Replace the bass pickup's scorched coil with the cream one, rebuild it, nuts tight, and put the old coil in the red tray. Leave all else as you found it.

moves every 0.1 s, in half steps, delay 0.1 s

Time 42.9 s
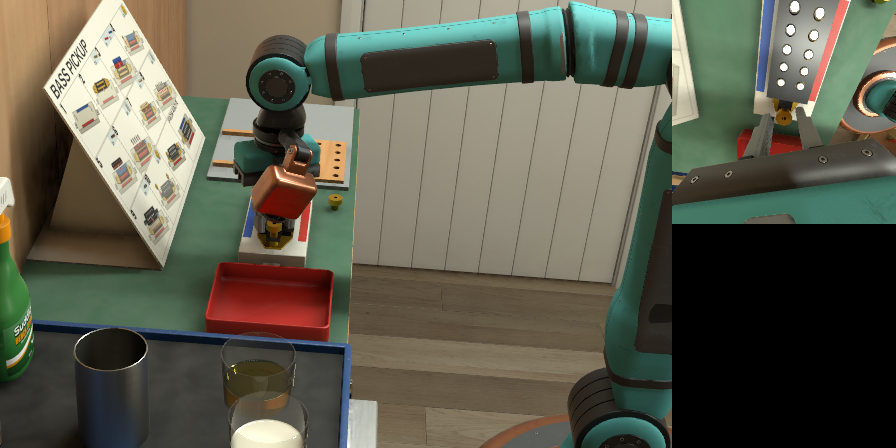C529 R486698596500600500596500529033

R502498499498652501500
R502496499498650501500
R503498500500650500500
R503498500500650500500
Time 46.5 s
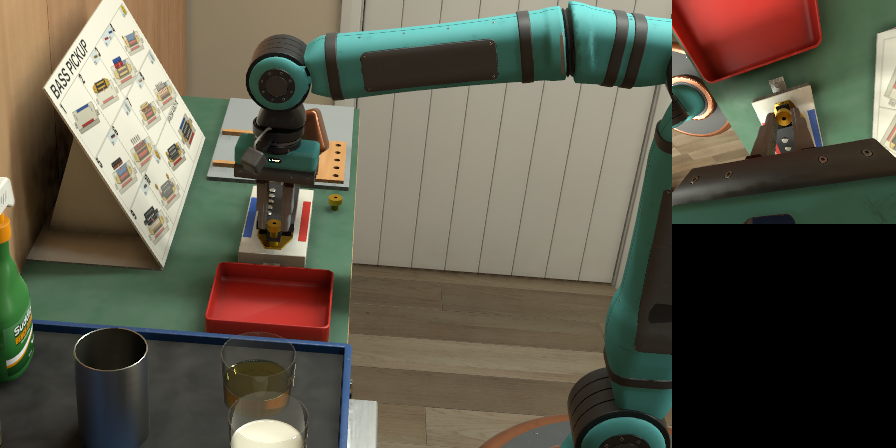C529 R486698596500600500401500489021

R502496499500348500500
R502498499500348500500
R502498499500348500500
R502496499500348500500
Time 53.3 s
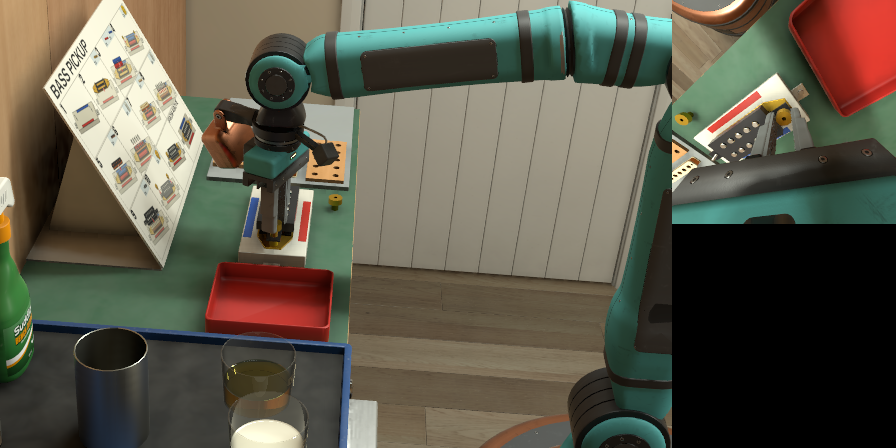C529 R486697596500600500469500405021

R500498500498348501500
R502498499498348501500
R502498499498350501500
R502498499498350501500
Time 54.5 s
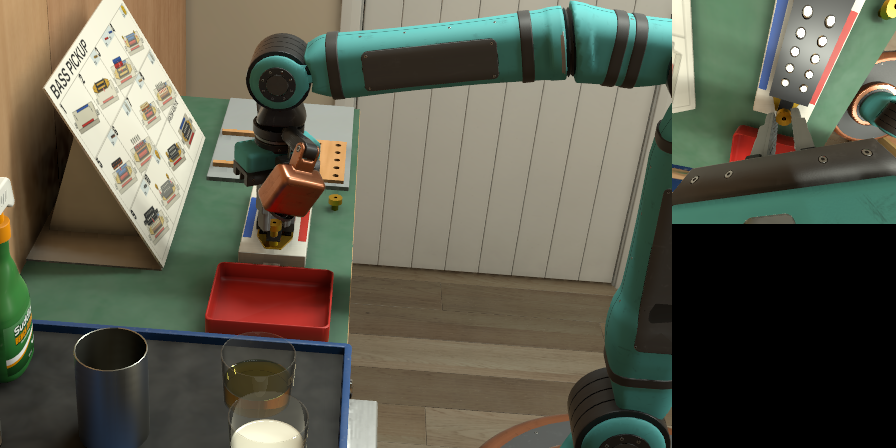C529 R486697596500600500576500566021

R502498499500440500500
R502498499500530500500
R502498499500602500500
R503498500500636500500
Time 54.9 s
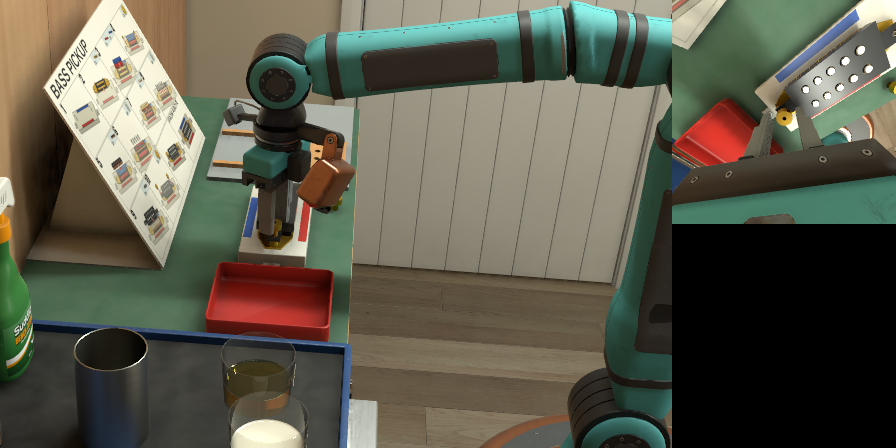C529 R486697596500600500555500584033

R503498500500648500500
R503498500500650500500
R503498500500652500500
R502498499500652500500
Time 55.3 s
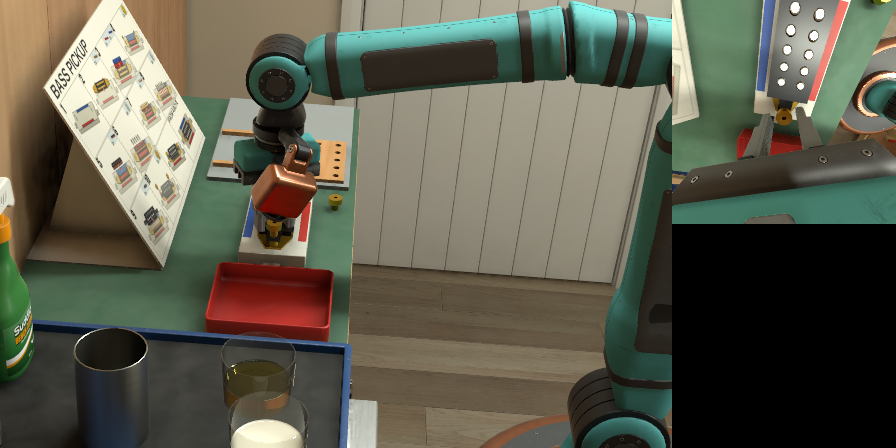C529 R486697596500600500596500529033

R502498499500652500500
R502498499498652501500
R501498502500650500500
R503498500501650502500
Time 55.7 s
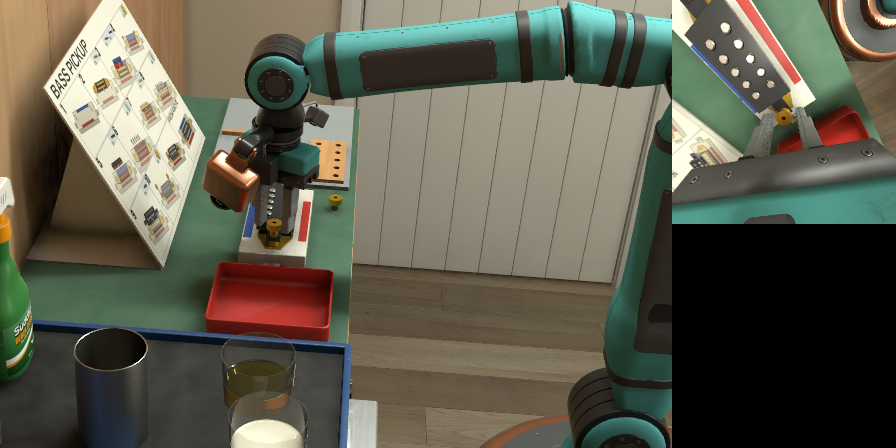C529 R486697595501600500586499449033

R503498500500650500500
R502498499501652502500
R503496500500652500500
R503498500500652500500
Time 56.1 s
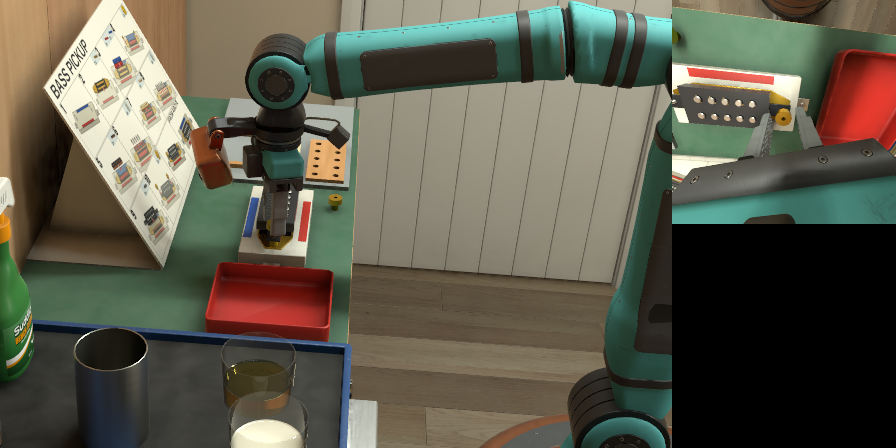C529 R486697596500600500520499402033

R503498500500650500500
R502498499500650500500
R500498500502650499500
R500498500502652499500
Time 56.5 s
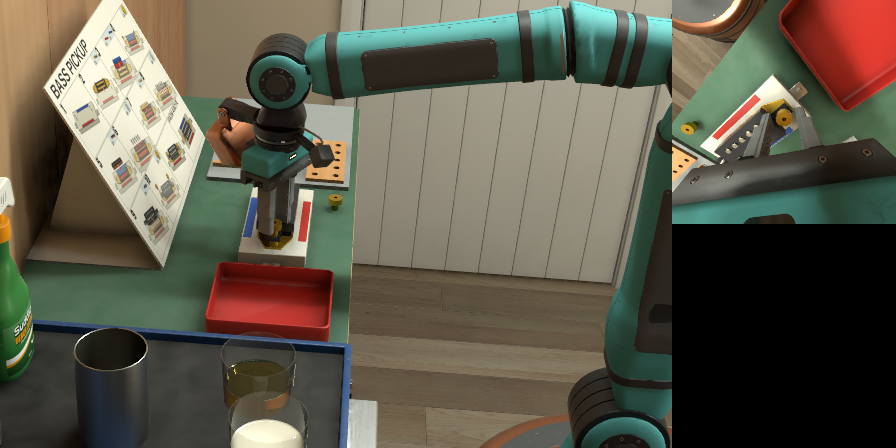C529 R486697596500600499441499419033

R501498502502652499500
R503498500500652500500
R503498500500650500500
R502498499500650500500
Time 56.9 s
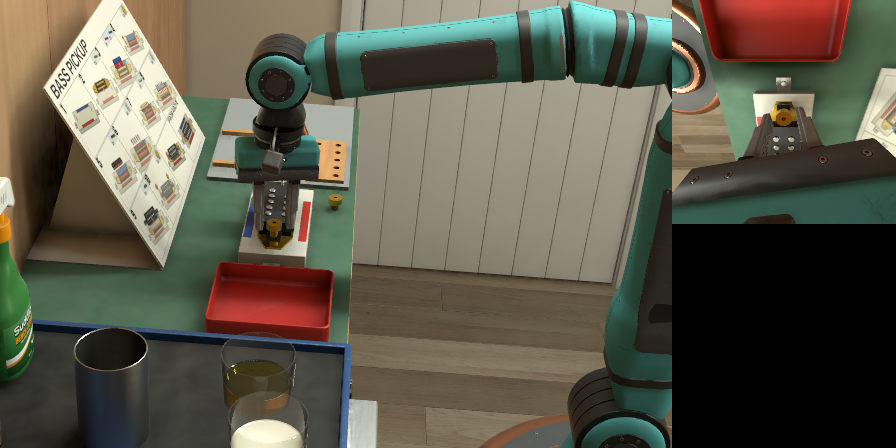C529 R486697596500600500400500500033

R502498499500650500500
R502498499500652500500
R503496500500652500500
R501496502500644500500
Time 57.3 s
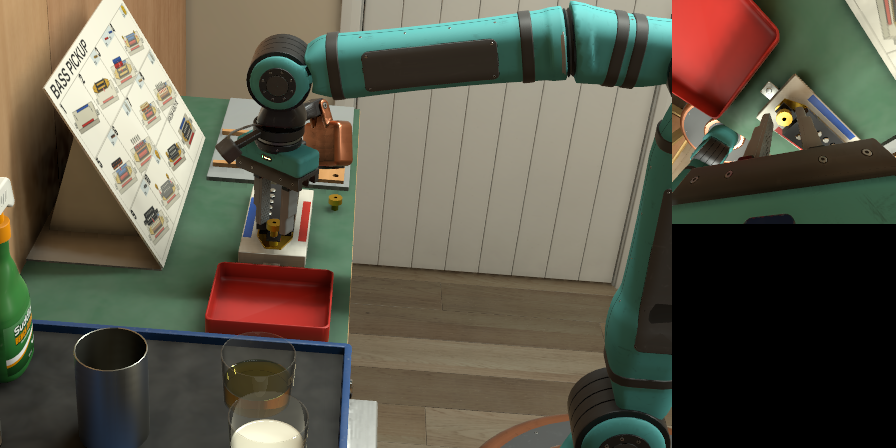C529 R486697596500600500425500567033

R501498502499604498500
R500498500499560498500
hold
hold
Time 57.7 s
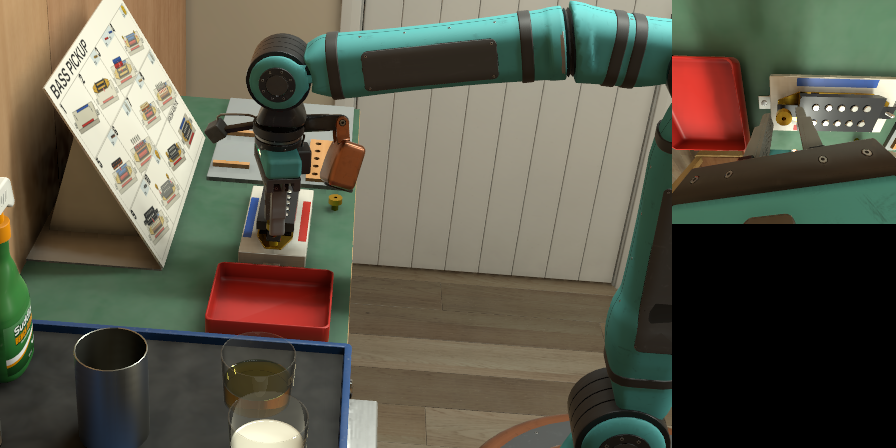C529 R486697596500600500480500598033

hold
hold
R503498500500454500480
R503498500501406502500
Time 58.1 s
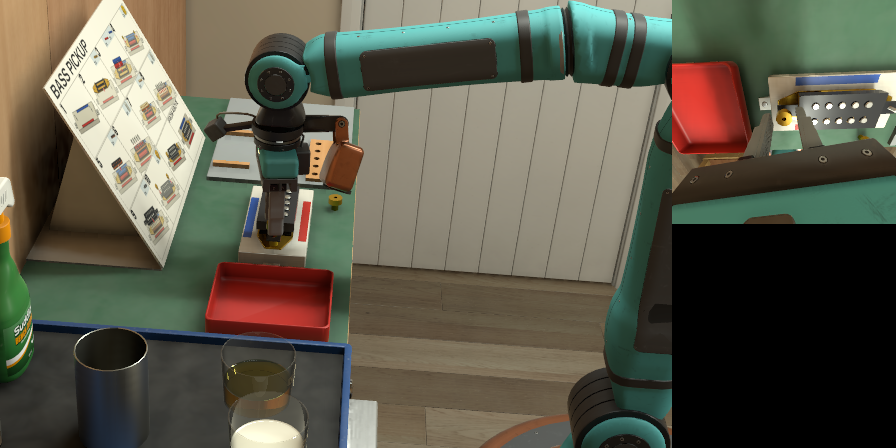C529 R486697596500600500483500599033

R503498500501368502500
R503498500500354500500
R503498500500350500500
R503498500500350500500
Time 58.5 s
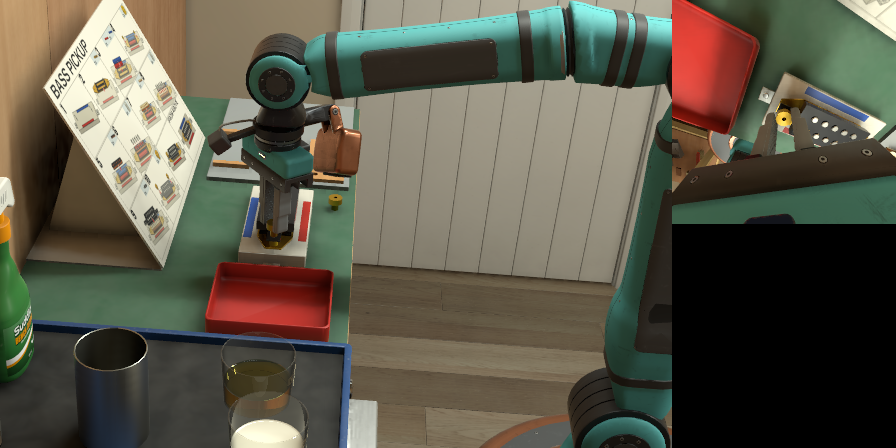C529 R486697596500600500425500566021

R503498500500350500490
R503498500500350500500
R503498500500348500500
R503498500500348500500
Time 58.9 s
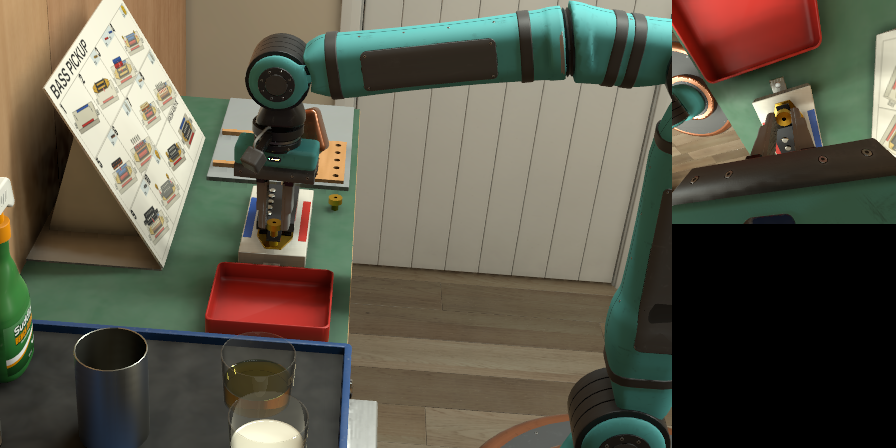C529 R486697596500600500400500500021

R503498500500348500500
R503498500500350500500
R502498499500350500500
R502498499498350501500
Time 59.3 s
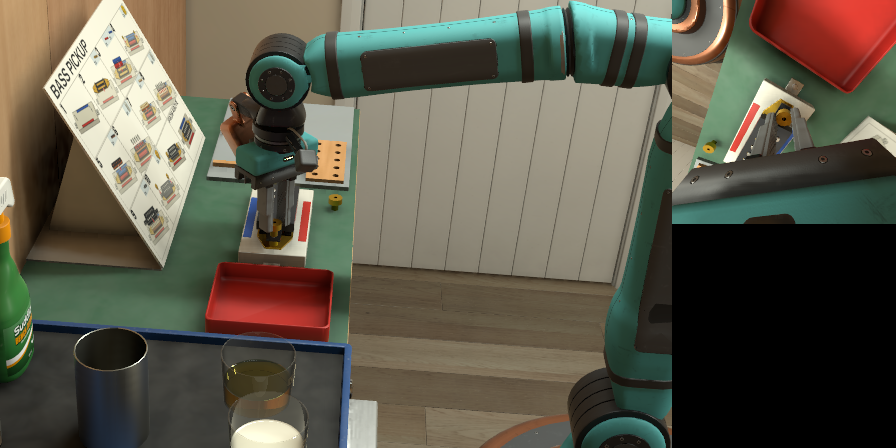C529 R486697596500600500433500426021

R502498499498348501500
R502498499498348501500
R502498499498348501500
R502498499500350500500
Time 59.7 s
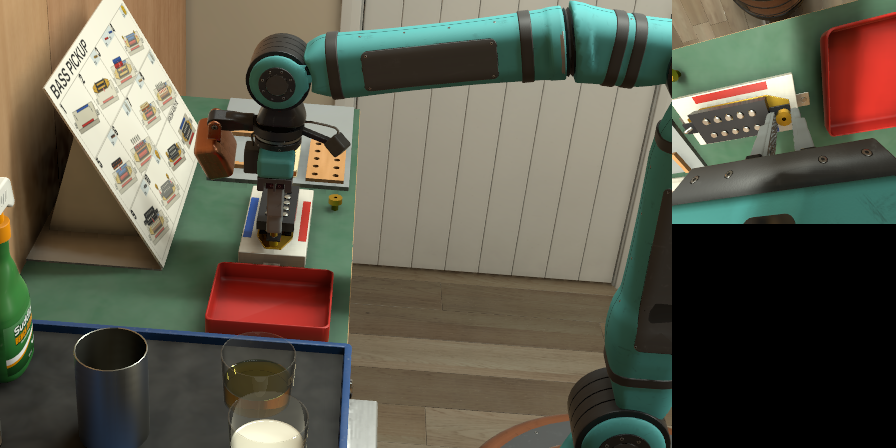C529 R486697596500600500520500402021

R502498499500350500500
R502498499500348500500
R502498499499348498500
R502498499499348498500
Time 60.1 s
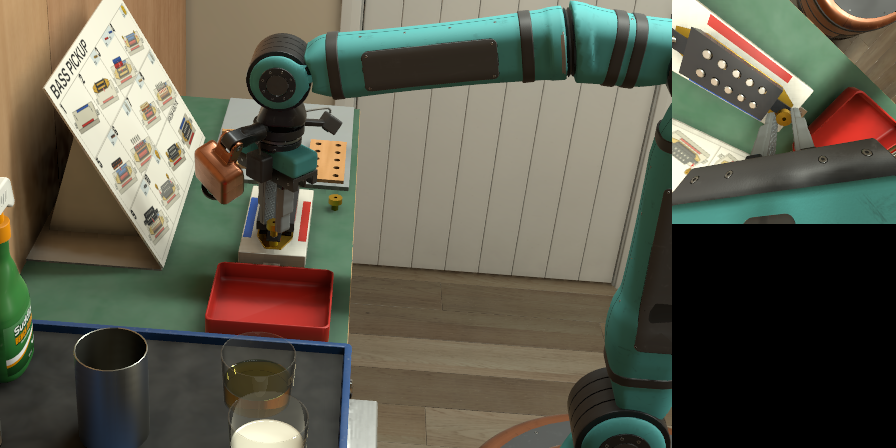C529 R486697596500600501580500440021

R502498499499350498500
R502498499499350498500
R502498499499350498500
R502498499499348498500
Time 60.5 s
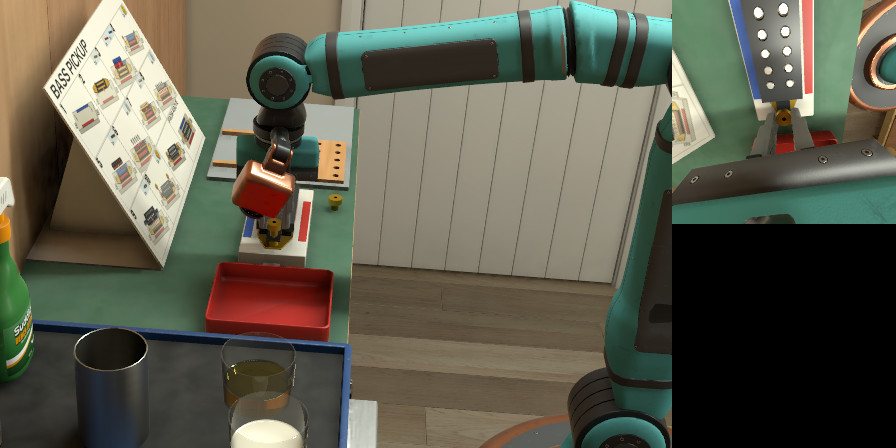C529 R486697596500600500596500529021

R502498499500348500500
R502498499500364500512
R502498499500442500500
R502498499500532500500
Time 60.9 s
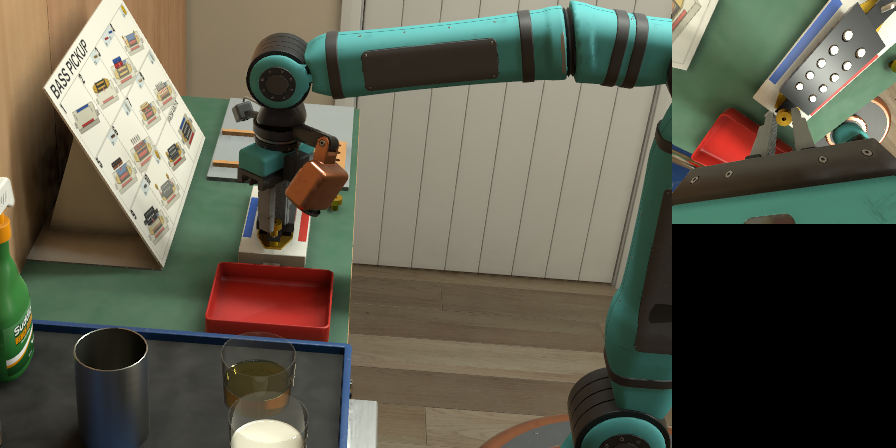C529 R486697596499600500546500589033

R503498500500602500500
R503498500500636500500
R503498500500648500500
R503498500500650500500
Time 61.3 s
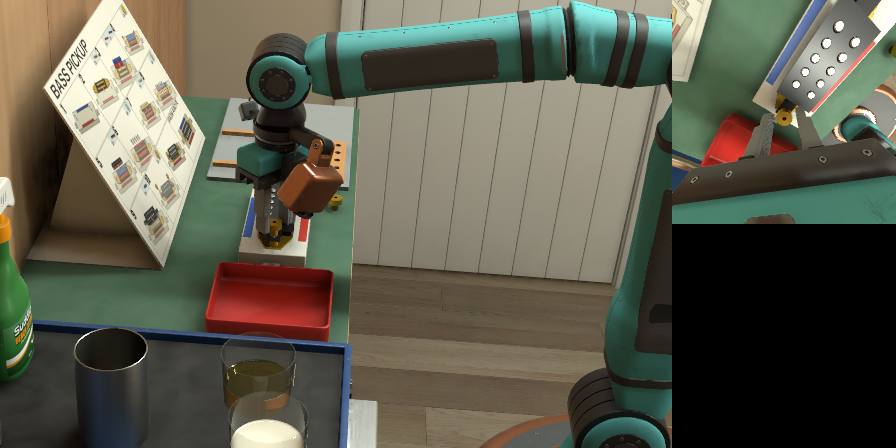C529 R486697596500600500582500557033

R502498499500652500500
R502498499500652500500
R502498499498652501500
R503498500498650501500
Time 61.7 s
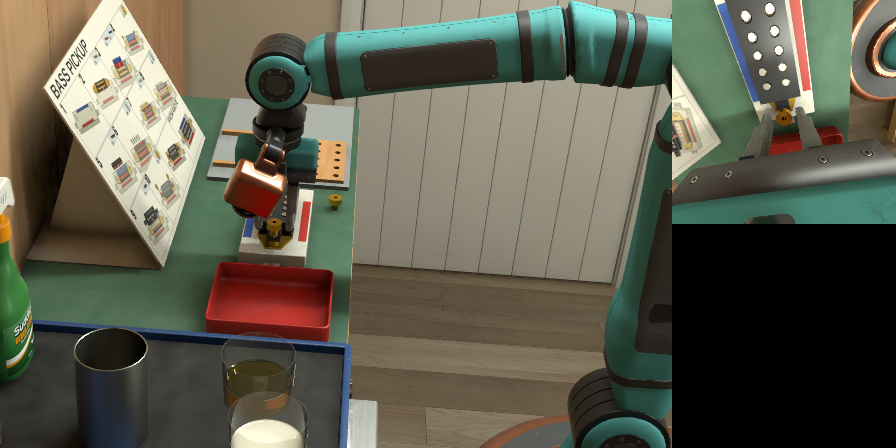C529 R486697596500600500599500487033

R503496500500650500500
R503496500500650500500
R502498499500652500500
R503498500501652502500
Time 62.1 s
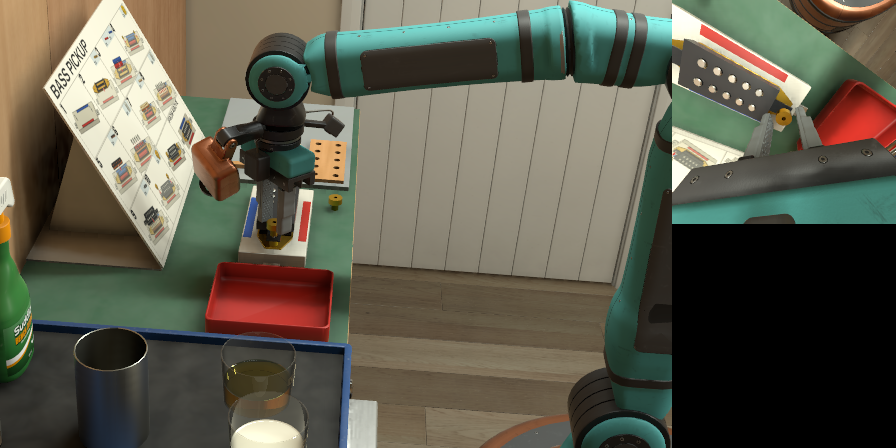C529 R486697596500600500558500418033

R503498500500652500500
R503498500500650500500
R500498500500650500500
R500498500502650499500
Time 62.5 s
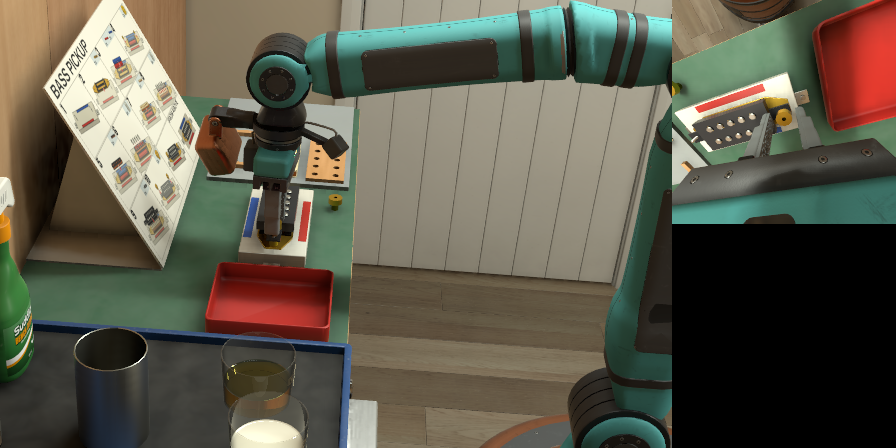C529 R486697596500600499468499405033

R502498499502652499500
R502498499500652500500
R503498500500652500500
R503498500500650500500
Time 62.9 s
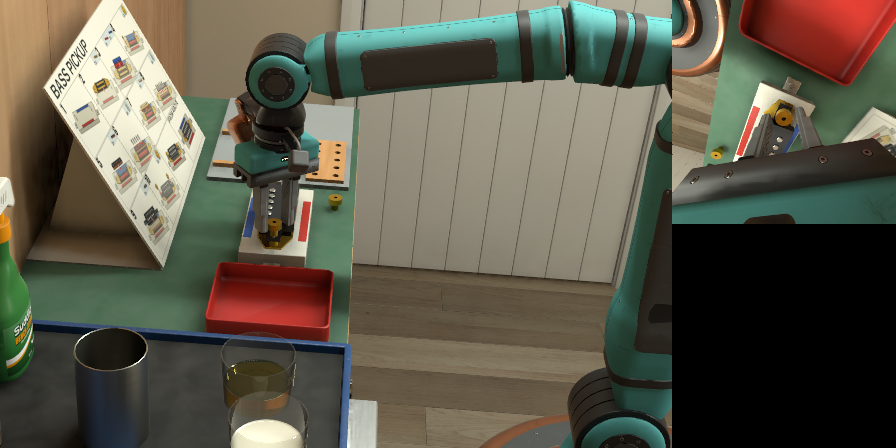C529 R486697596500600500413500451033

R503498500500650500500
R502498499500650500500
R502498499500652500500
R500498500500652500500
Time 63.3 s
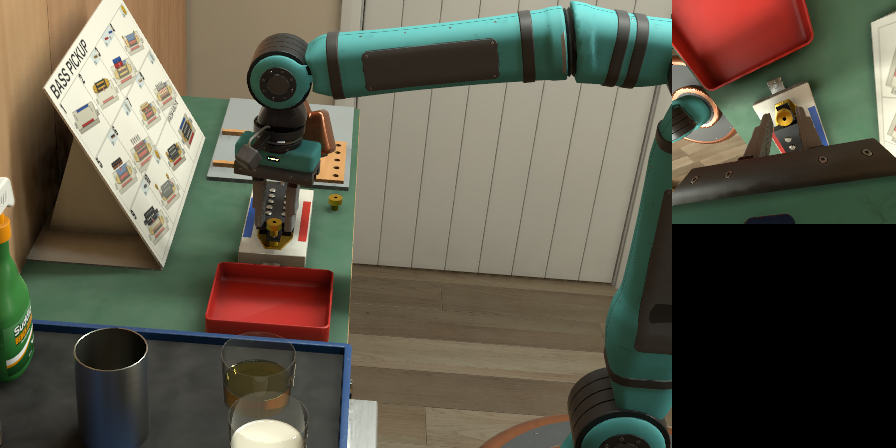C529 R486697596499600500405500531033

R501498502499652498500
R503496500499642498500
R503496500499604498500
R502498499500560500500
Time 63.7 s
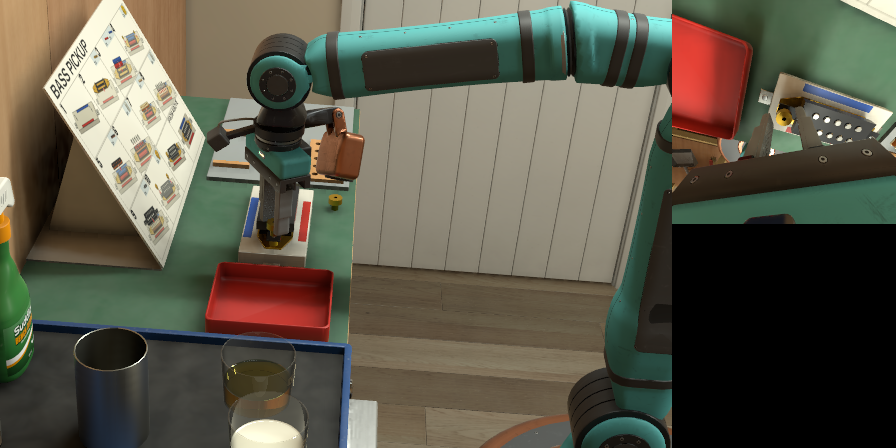C529 R486697596500600500458500591033

hold
hold
hold
hold
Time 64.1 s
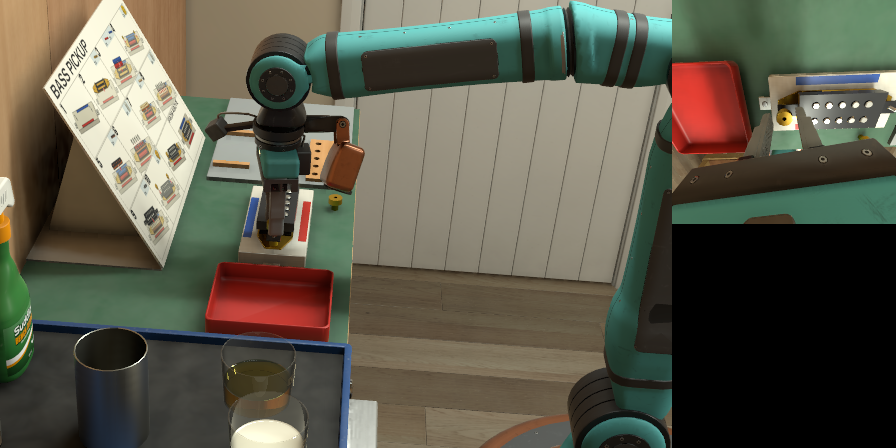C529 R486697596500600500484500599033

hold
R503496500500454500480
R503496500500410500500
R503496500500372500500
R502496499500358500500
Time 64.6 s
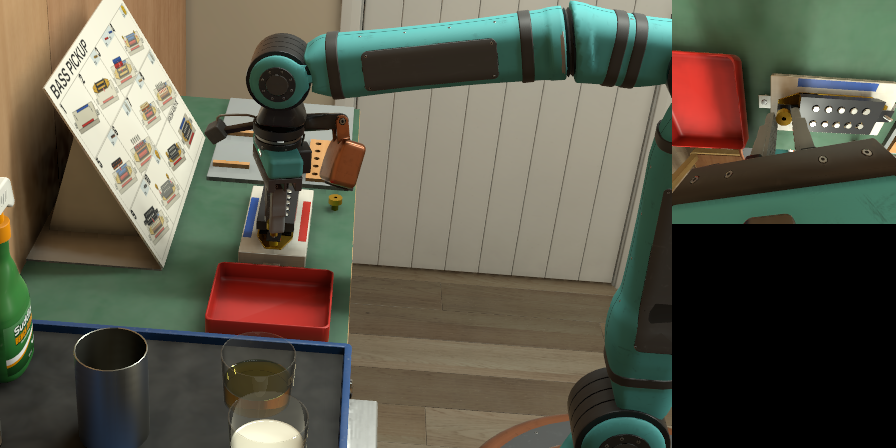C529 R486697596500600500466500594021

R502496499500354500500
R502496499500354500500
R502496499500354500490
R502496499500352500500
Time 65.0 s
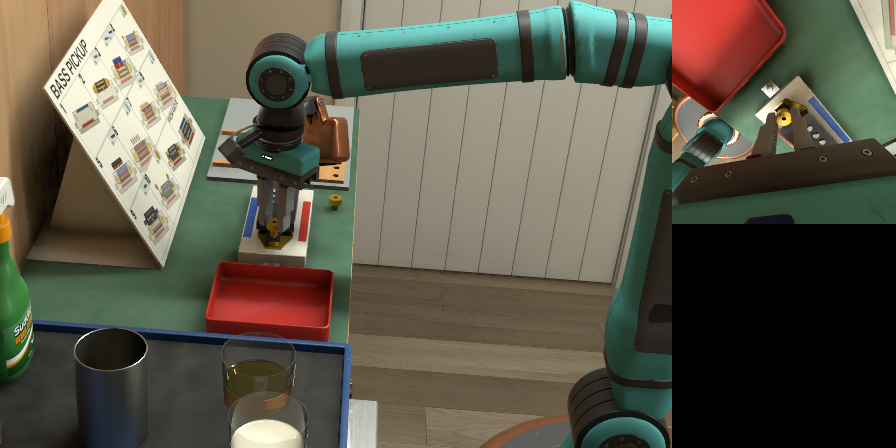C529 R486697596500600500409500542020

R502496499500352500500
R502496499500352500500
R502496499500354500500
R502496499498354501500
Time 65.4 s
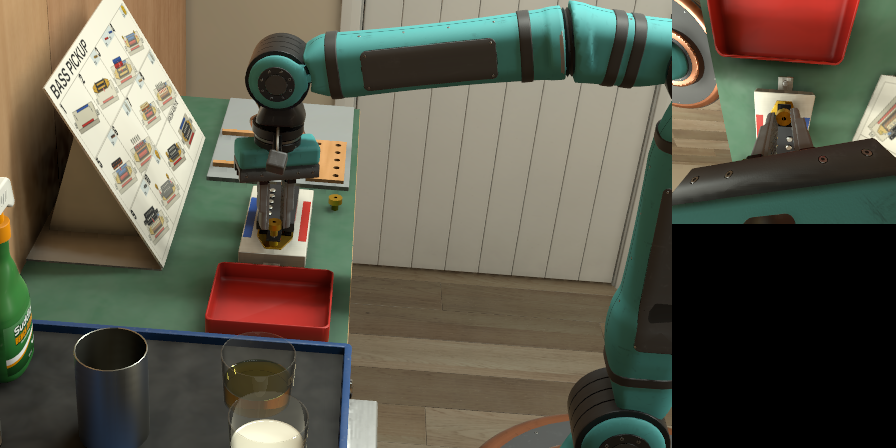C529 R486697596500600500407500463020

R502496499498354501500
R502496499498352501500
R502496499498352501500
R502496499500352500500
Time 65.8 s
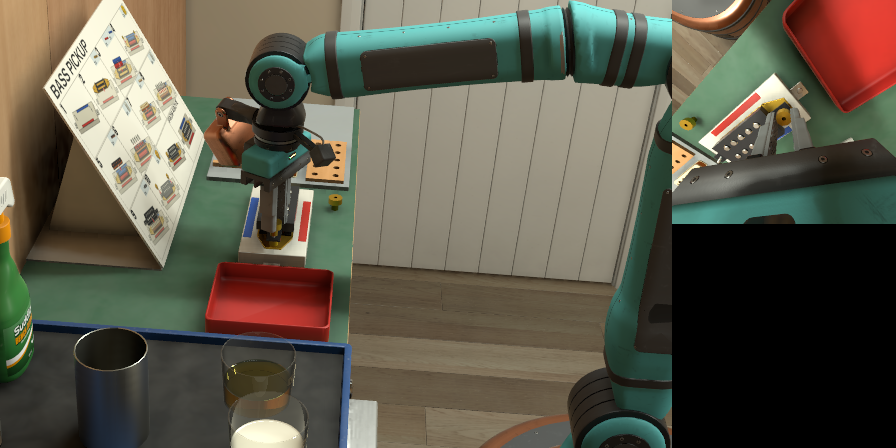C529 R486697596500600500462500407020

R502496499500352500500
R502496499500354500500
R502496499500354500500
R502494499500354500500
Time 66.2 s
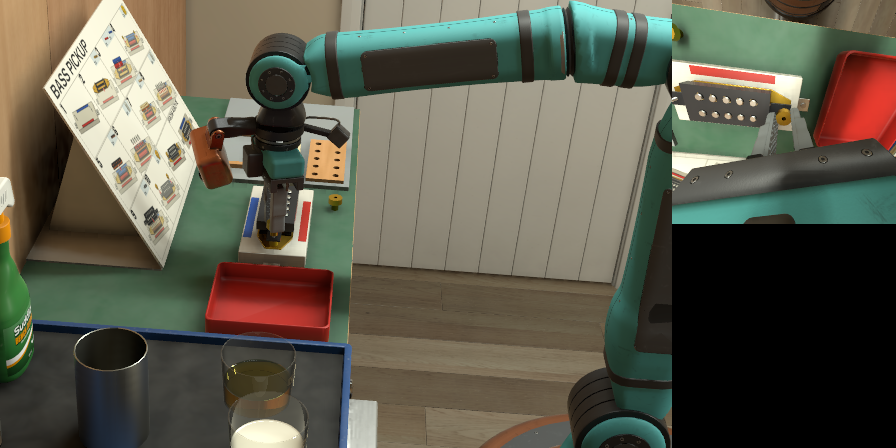C529 R486697596500600500541500409020

R502494499500352500500
R503494500499352498500
R503494500499352498500
R503494500500352500500
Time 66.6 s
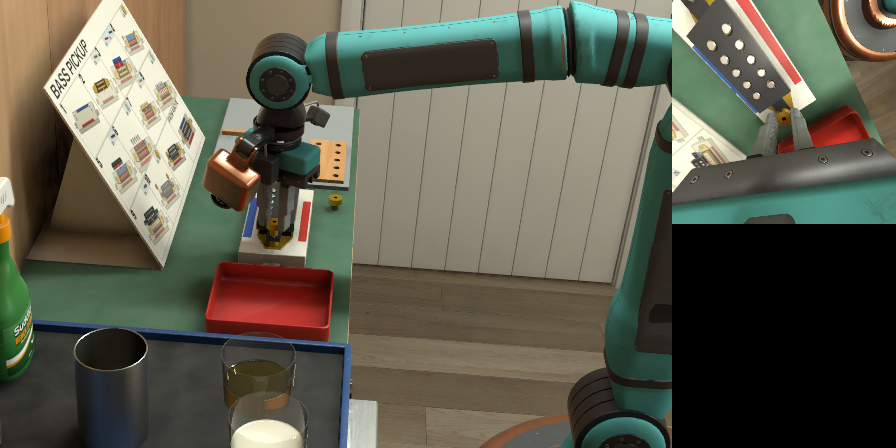C529 R486697596500600500597500477020

R502498499500354500500
R502498499500360500500
R502498499500398500500
hold
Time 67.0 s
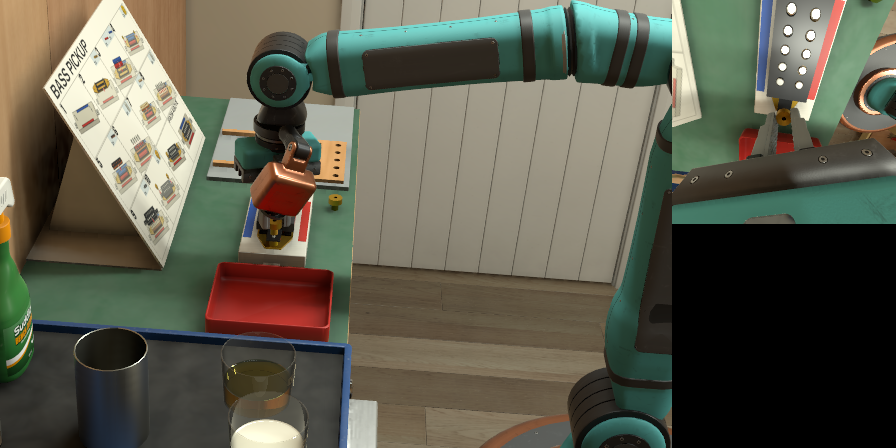C529 R486697596500600500589500545020

hold
hold
R503498500500498500500
hold
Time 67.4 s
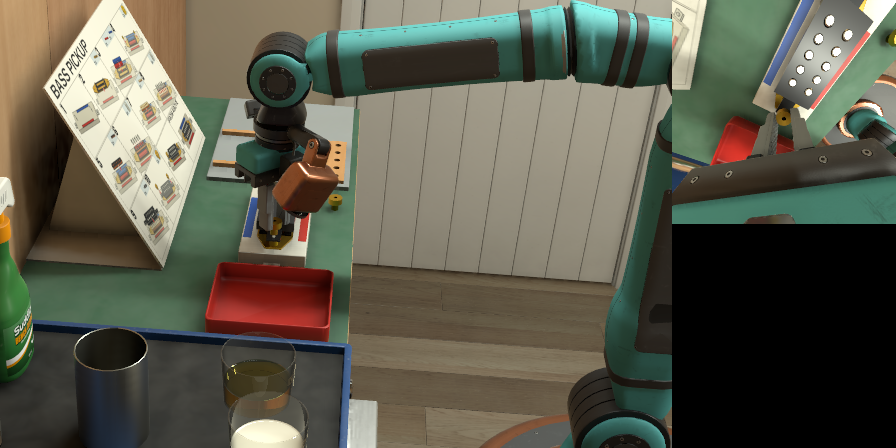C529 R486697596500600500575500566020

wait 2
R500492500
R502488499
R502476499
R504470499
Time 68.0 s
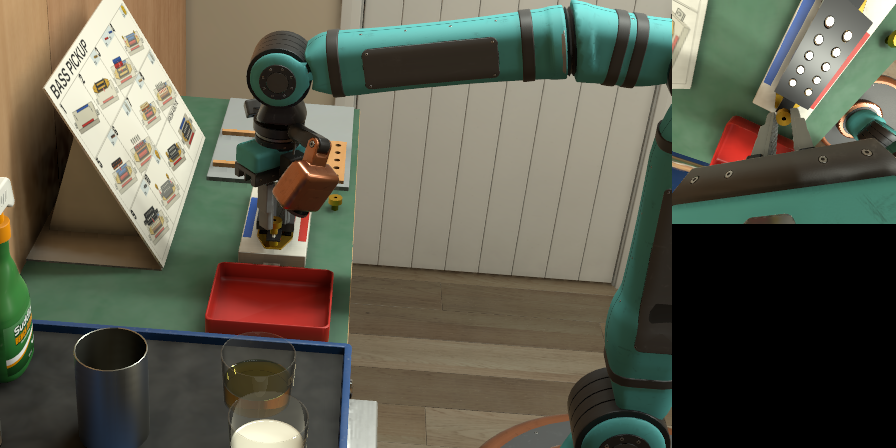C529 R486696596500600500575500566020

R513470500500504500500
R528480501500510500500
R563492499500522500500
R594504498500534500500
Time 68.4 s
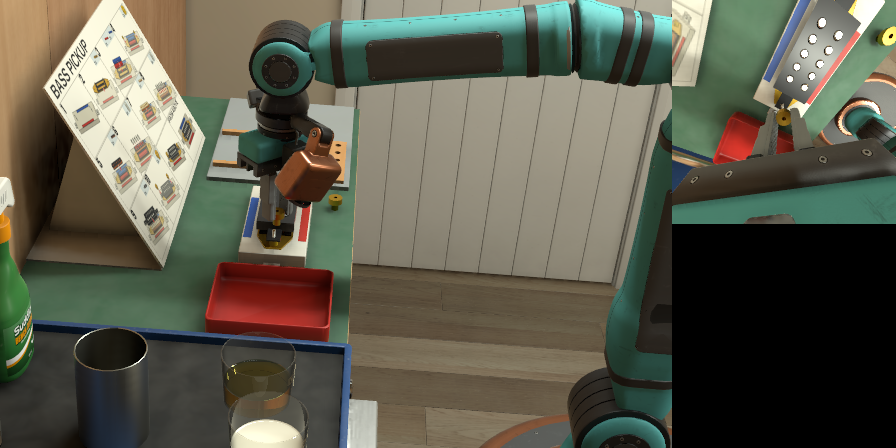C529 R488692596500600500577500564020

R607512498500542500500
R600518499500548500500
R568532500500550500500
R537546499499552498500
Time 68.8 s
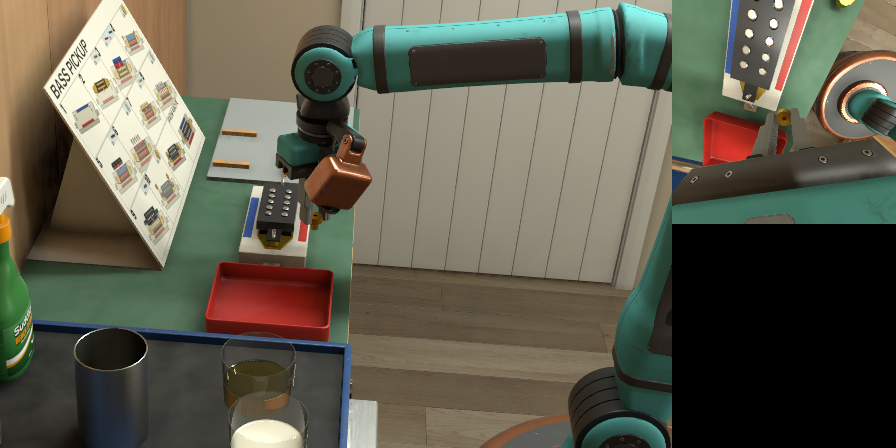C529 R504694595500600500589500545020

R517558499499550498500
R507562499500548500500
R504550499500536500500
R504534499500524500500
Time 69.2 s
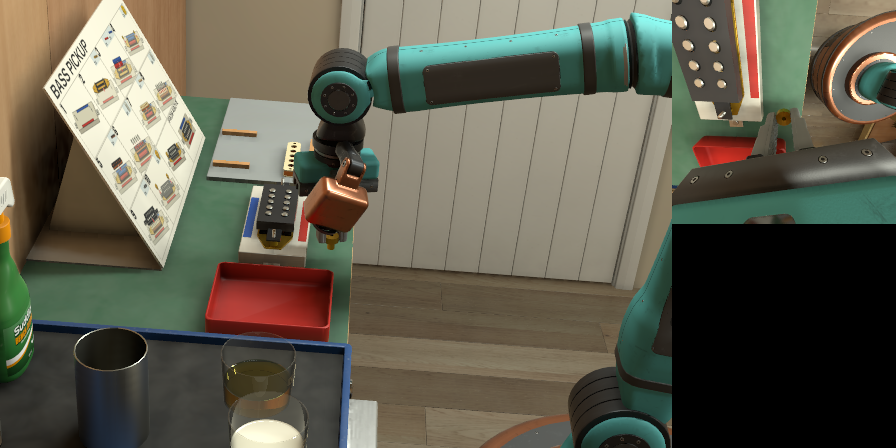C529 R507702595500600500598500522020

R502516499
hold
hold
hold
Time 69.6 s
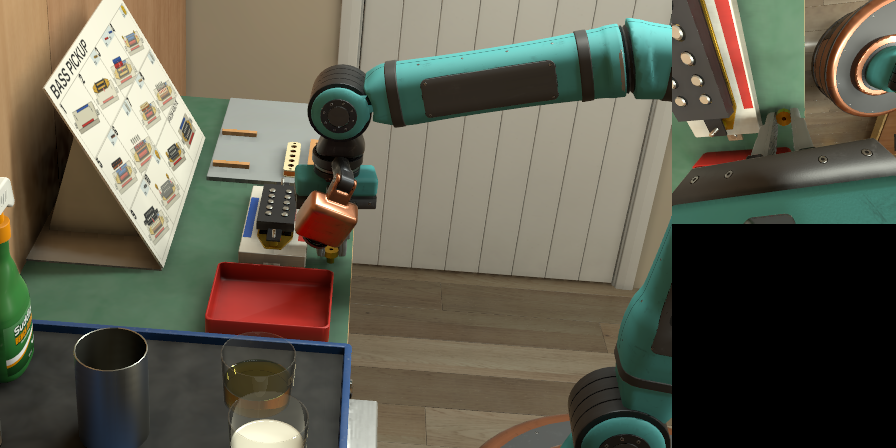C529 R507707595500600500599500512020

hold
R503498500500500500514
hold
hold
hold
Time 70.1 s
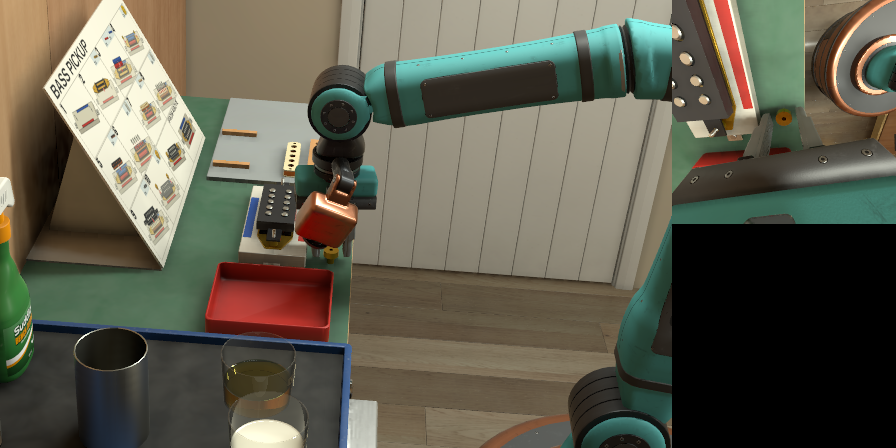C529 R507707595500600500599500511034

R500492500
R500484500
R500464500501500502533
R503440500
R493430508500502500500
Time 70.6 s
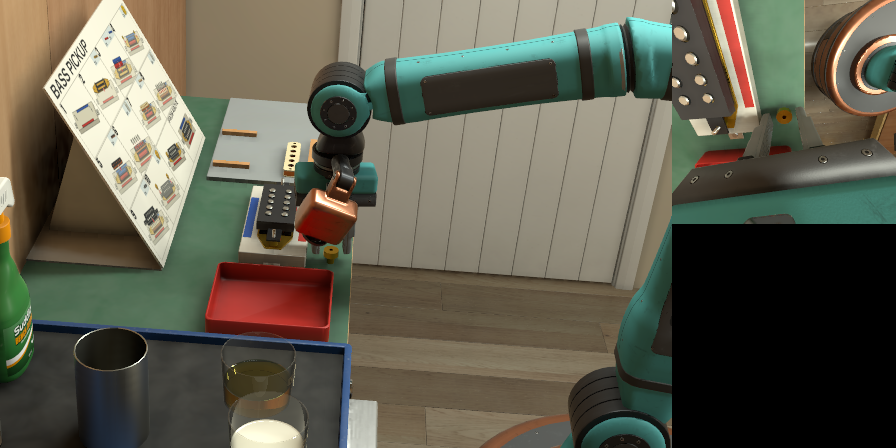C529 R507705595500600500599500511038

R480438520500504500500
R454460545500510500500
R426478575500516500500
R409490591500518500500
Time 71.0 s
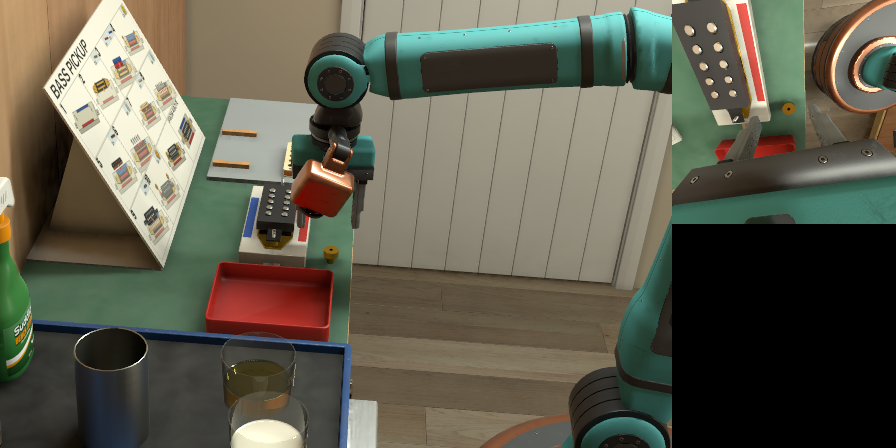C529 R503695599500600500600500509067

R407496595500518500500
R423502577501514502500
R452510552501510502500
R475520527
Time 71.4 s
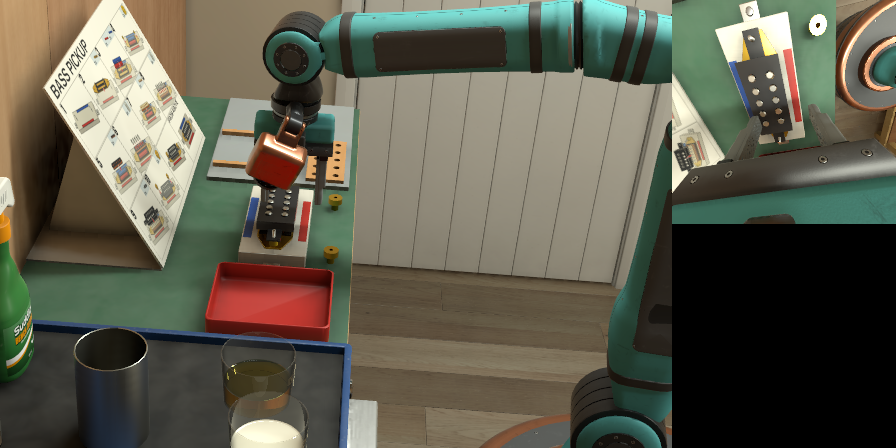C529 R490694612500600499600500500067

R493530511
R497534502
R500528500
R502518499
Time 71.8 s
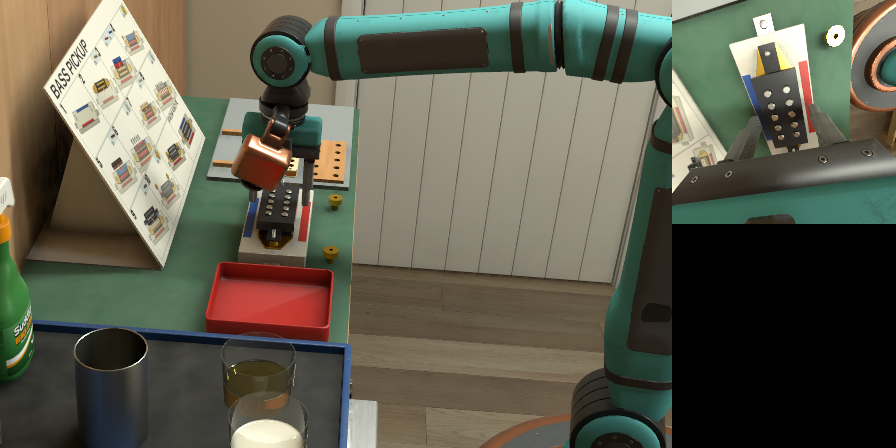C529 R487699615500600500600500498067

hold
R502502499500500500475
hold
hold
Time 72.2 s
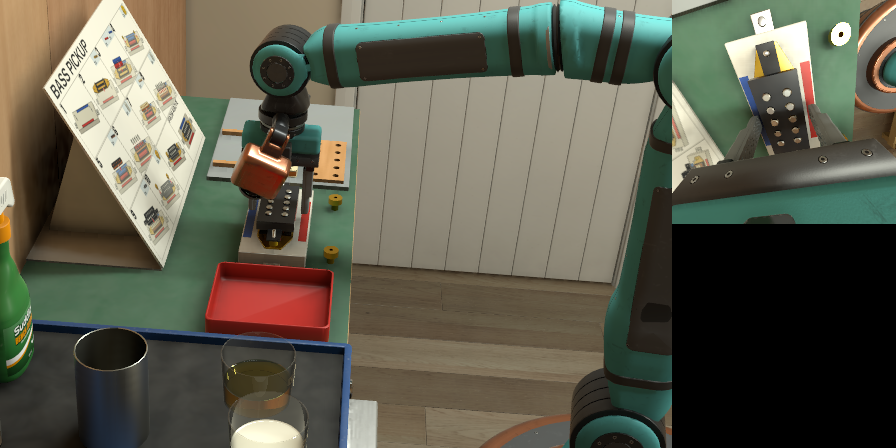C529 R487701615500600500600500498055

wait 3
R503496500
R503492500
R503482500
R502472499
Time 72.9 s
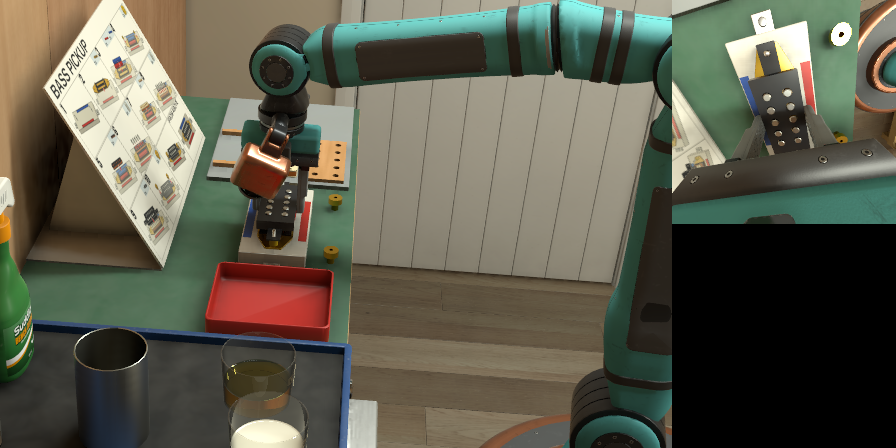C529 R487701615500600500600500498054

R502464499
R502460499
R499464506
R497470515
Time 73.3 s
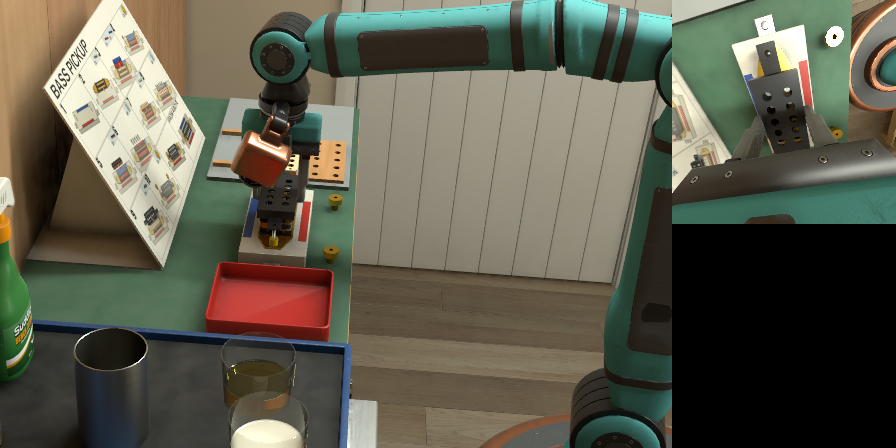C529 R487696615500600500600500498054

R485482547
R473494579
R460502615
R451508639
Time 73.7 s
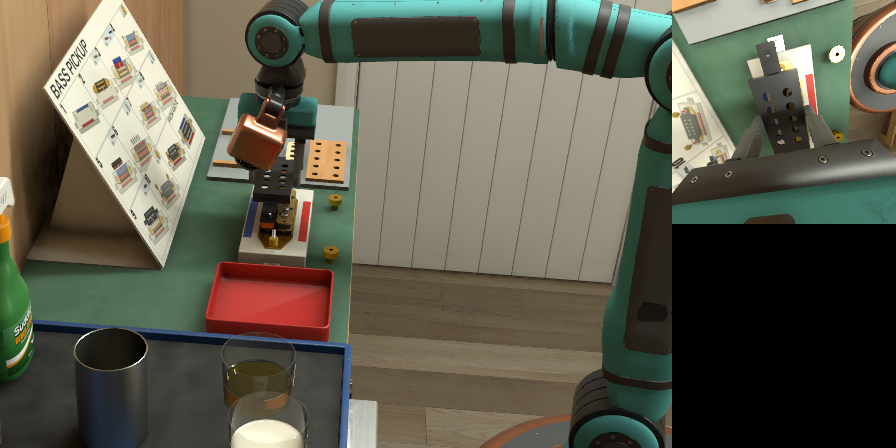C529 R484693623500600499600500498054

R447510654
R445512661
R445512661
R445512661
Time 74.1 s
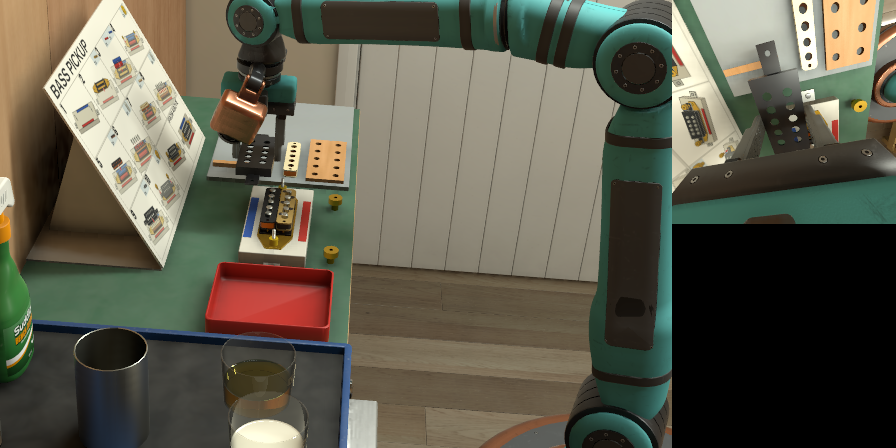C529 R475695647500600499600500498054

R449510650
R454510634
R467516598
R481522563
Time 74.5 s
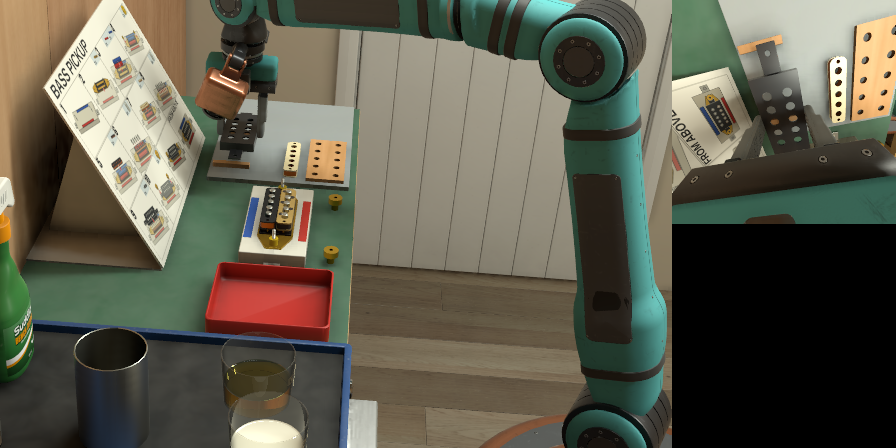C529 R467697670500600499600500498054

R490534530
R496540511
R498536501
R502526499
